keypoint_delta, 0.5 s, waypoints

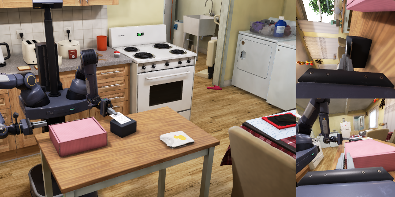R -561 839 1603, 88 -1 47, 47 4 -88, 6. L -178 851 1775, 71 14 -70, -10 99 10, 0. Base. Camera 943, 1 38 92, 100 -3 0

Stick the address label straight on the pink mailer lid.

R500500500498500504502501496 L501486499499505500500496500 B500500500
